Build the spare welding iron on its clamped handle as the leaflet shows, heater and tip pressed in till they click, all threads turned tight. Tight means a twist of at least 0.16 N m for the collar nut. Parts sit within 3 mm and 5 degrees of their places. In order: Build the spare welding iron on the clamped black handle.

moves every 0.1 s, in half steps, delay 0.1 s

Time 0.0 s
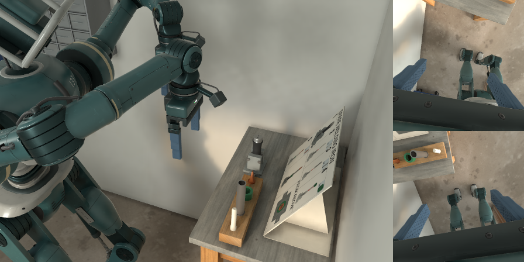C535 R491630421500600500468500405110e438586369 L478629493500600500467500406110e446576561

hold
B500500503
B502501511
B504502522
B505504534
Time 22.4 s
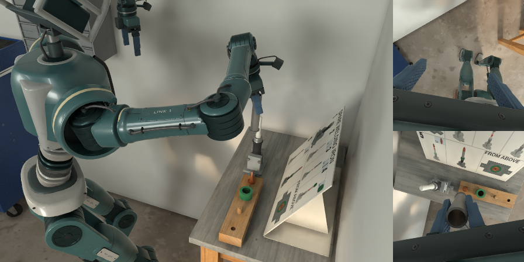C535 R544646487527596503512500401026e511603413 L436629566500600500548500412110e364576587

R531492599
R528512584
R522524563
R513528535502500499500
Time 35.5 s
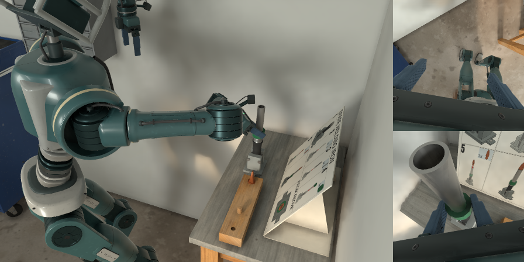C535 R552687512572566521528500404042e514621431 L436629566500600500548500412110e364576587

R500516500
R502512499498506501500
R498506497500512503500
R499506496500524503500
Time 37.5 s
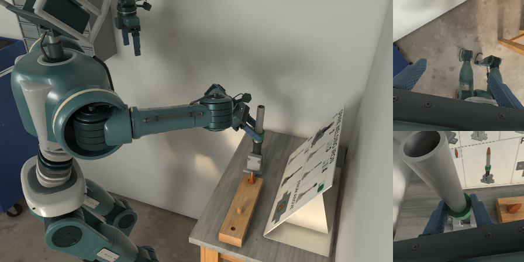C535 R553689511574565482477500403042e510627450 L436629566500600500548500412110e364576587

hold
hold
R502500496500500497500
R505498486500500493500
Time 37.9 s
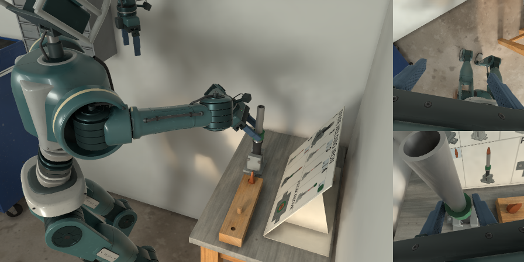C535 R552689511574565482477500403049e510627450 L436629566500600500548500412110e364576587

R510498480496500485500
R518500481494502475500
R530504480491504467500
R534508479491504464500
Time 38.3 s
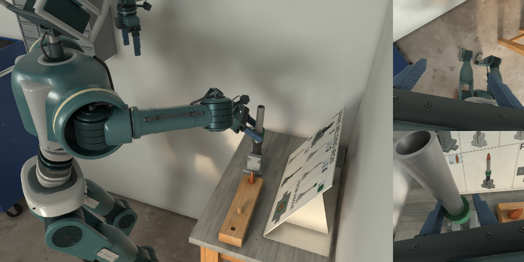C535 R554688509580557482478501402050e510627450 L436629566500600500548500412110e364576587

R534514479489504466500
R528516481488502467500
R526514488489502471500
R521514502494502485500
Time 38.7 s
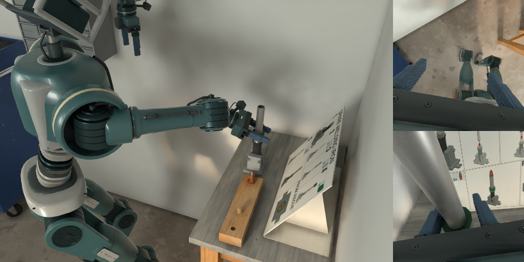C535 R560688508592534479477501403051e508631455 L435629566500600500548500412110e364576587

R505510516
R475500523
R450498523e489486526
R438498521
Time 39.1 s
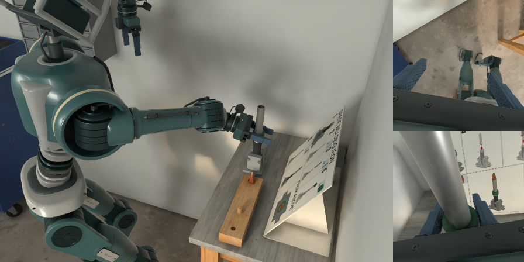C535 R561690510593527477476500403049e505634459 L436629565500600500548500412110e364576587

R445498513
R462498493
R490498477
R527500473
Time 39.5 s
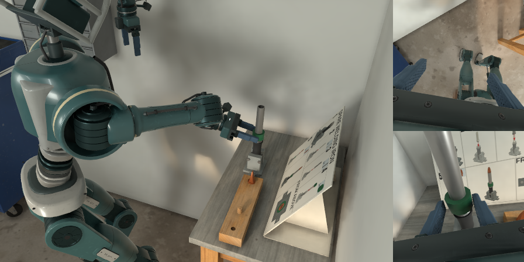C535 R551690511594527478477500403049e504632462 L436629566500600500548500412110e364576587

R554500475
R564500472499504498500
R556498481
R537498500
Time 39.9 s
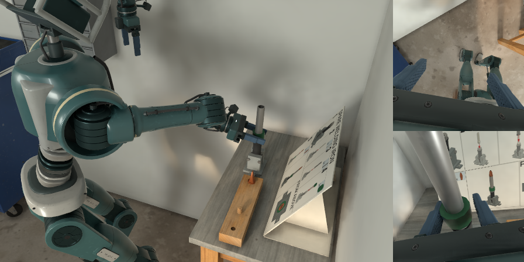C535 R558690509594527479478500403050e506631459 L436629566500600500548500412110e364576587

R512498516
R475500523
R450502520
R438502521
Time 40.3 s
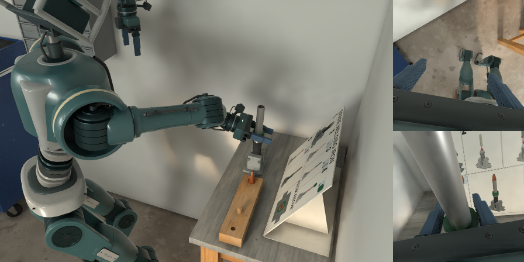C535 R561690509594526477476500403049e505632461 L436629565500600500548500412110e364576587

R445500513
R462500493
R492500476
R527500473
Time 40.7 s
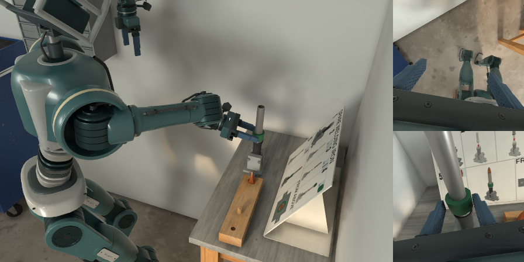C535 R551690511594527478477500403049e504632462 L436629566500600500548500412110e364576587

R553500473
R564500472
R557498480
R537498500
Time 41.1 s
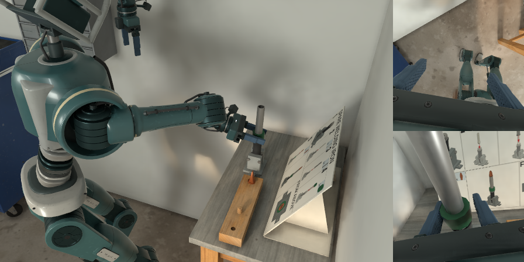C535 R558690509594527479478500403050e506631459 L436629566500600500548500412110e364576587

R510498517
R473500525
R451500521
R440500523
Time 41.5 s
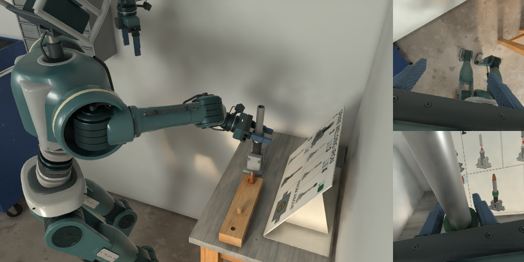C535 R561690509594526477476500403050e505632461 L436629565500600500548500412110e364576587

R445500513
R462500493
R490500477
R527500473
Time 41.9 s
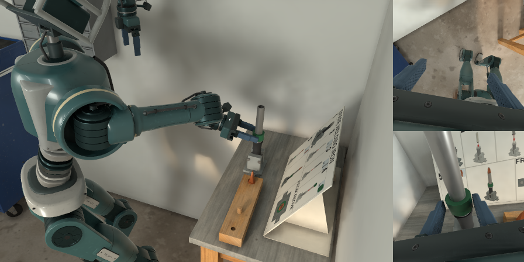C535 R551690511594527478477500403049e504632463 L436629566500600500548500412110e364576587

R551500475
R564500472
R557498480
R539498499
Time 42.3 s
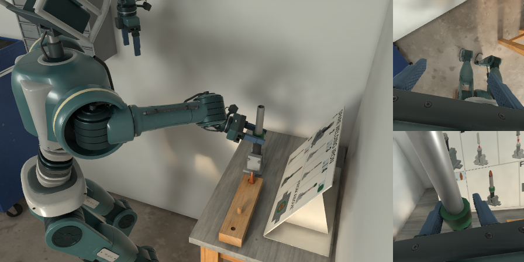C535 R558690509594527479478500402051e506631459 L436629566500600500548500412110e364576587

R510498517
R475500523
R450502520
R438500521
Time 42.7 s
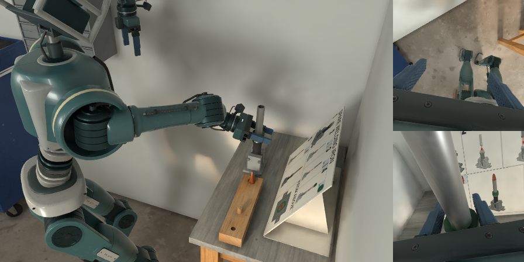C535 R561690509594527477476500403049e505632461 L436629565500600500548500412110e364576587

R445500513
R465500493e504500492
R492500476e512500479
R527500473
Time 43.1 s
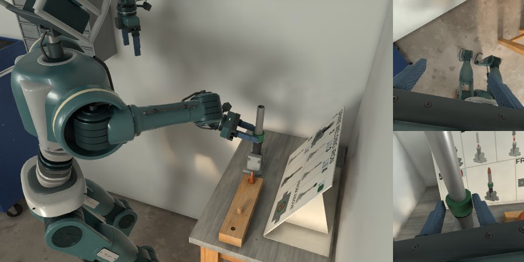C535 R551690511594527478477500403049e504632463 L436629566500600500548500412110e364576587

R551500475
R564500472
R556500481
R537500500
